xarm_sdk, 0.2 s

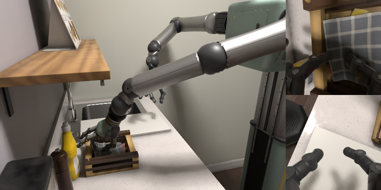R 440 -240 1064, 5 59 -81, 87 37 32, 32, tips 0 -26 145, 23 102 129, 0 24 147, -23 102 129. L 775 -10 976, 42 -28 -87, -88 10 -46, 22, tips 0 27 145, 23 -78 145, 0 -13 147, -23 -77 145. Base. Camera 774 753 1465, -23 -91 -33, -97 25 -1
right.set_servo_cartesian([440.1, -239.8, 1064.4, 158.1, -29.7, 124.1])
right.set_gripper_position(218)
right.move_thumb(0.0, -25.9, 144.9)
right.move_index(23.0, 102.3, 129.0)
right.move_middle(0.0, 24.1, 146.8)
right.move_ring(-23.0, 102.4, 129.1)
left.set_servo_cartesian([774.9, -10.3, 976.0, -152.2, -11.6, -102.7])
left.set_gripper_position(149)
left.move_thumb(0.0, 27.3, 145.2)
left.move_index(23.0, -77.5, 144.8)
left.move_middle(0.0, -12.5, 146.7)
left.move_ring(-23.0, -77.3, 145.3)
base.move(0.0, 0.0, 0.0)

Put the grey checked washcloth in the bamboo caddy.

right.set_servo_cartesian([440.1, -239.9, 1064.4, 158.1, -29.7, 124.1])
right.set_gripper_position(215)
right.move_thumb(0.0, -25.7, 144.9)
right.move_index(23.0, 102.4, 129.0)
right.move_middle(0.0, 24.4, 147.0)
left.set_servo_cartesian([774.9, -10.4, 977.3, -152.2, -11.6, -102.7])
left.set_gripper_position(157)
left.move_thumb(0.0, 28.1, 145.2)
left.move_index(23.0, -78.2, 144.7)
left.move_middle(0.0, -12.9, 146.8)
left.move_ring(-23.0, -77.6, 144.9)
